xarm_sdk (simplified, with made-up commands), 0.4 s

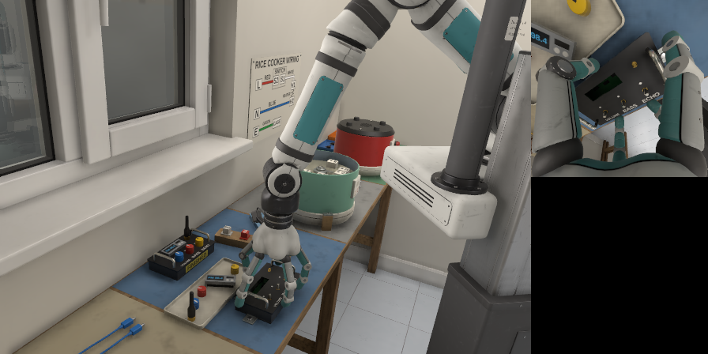R 89 461 36, -1 0 -100, -62 -78 0, 100, tips 0 -58 147, 89 -29 145, 33 46 147, -35 48 147, -90 -29 145. Base. Camera -634 648 579, 91 -19 -37, -18 -98 7
arm.set_servo_cartesian([89.2, 460.7, 35.5, 179.8, 0.3, -38.4])
arm.set_gripper_position(536)
arm.move_thumb(0.0, -58.0, 146.6)
arm.move_index(89.3, -28.7, 145.4)
arm.move_middle(33.3, 46.2, 146.9)
arm.move_ring(-34.5, 47.5, 147.3)
arm.move_little(-89.6, -29.0, 144.7)
base.move(0.0, 0.0, 0.0)

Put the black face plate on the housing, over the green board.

arm.set_servo_cartesian([88.7, 460.4, 44.7, 179.9, 0.3, -38.4])
arm.set_gripper_position(514)
arm.move_thumb(0.0, -58.3, 146.7)
arm.move_index(106.1, -34.3, 135.0)
arm.move_middle(31.5, 42.6, 146.8)
arm.move_ring(-30.8, 43.0, 146.1)
arm.move_little(-105.9, -34.8, 134.9)
base.move(-0.1, 0.3, 0.0)
